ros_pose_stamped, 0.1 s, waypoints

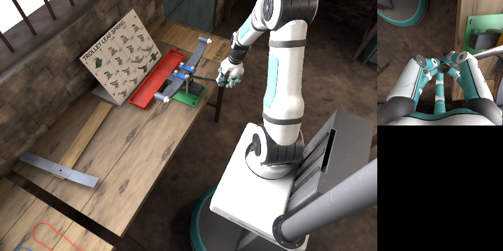R 339 -379 1010, 10 2 -100, 53 -85 4, 19, tips 0 -15 145, 23 -9 145, 14 20 146, -9 10 145, -12 -3 146. Base. Camera 123 423 1923, 25 -47 -85, -89 -46 0
pose: {position: {x: 0.3389, y: -0.3787, z: 1.0096}, orientation: {x: 0.960, y: 0.277, z: 0.049, w: 0.006}}
gripper: {position: 0.0188}
thumb: {thumb_x: 0.0000, thumb_y: -0.0148, thumb_z: 0.1449}
index: {index_x: 0.0225, index_y: -0.0088, index_z: 0.1453}
middle: {middle_x: 0.0137, middle_y: 0.0197, middle_z: 0.1456}
ring: {ring_x: -0.0087, ring_y: 0.0102, ring_z: 0.1448}
little: {little_x: -0.0120, little_y: -0.0030, little_z: 0.1459}
base: {forward: 0.0000, left: 0.0000, turn_left: 0.000}

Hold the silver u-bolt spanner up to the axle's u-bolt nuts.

pose: {position: {x: 0.3443, y: -0.3963, z: 1.0096}, orientation: {x: 0.948, y: 0.314, z: 0.053, w: 0.008}}
gripper: {position: 0.0040}
thumb: {thumb_x: 0.0020, thumb_y: -0.0042, thumb_z: 0.1393}
index: {index_x: -0.0022, index_y: 0.0061, index_z: 0.1265}
middle: {middle_x: -0.0013, middle_y: -0.0052, middle_z: 0.1266}
ring: {ring_x: 0.0061, ring_y: 0.0026, ring_z: 0.1365}
little: {little_x: -0.0030, little_y: 0.0000, little_z: 0.1409}
base: {forward: 0.0002, left: 0.0001, turn_left: 0.000}
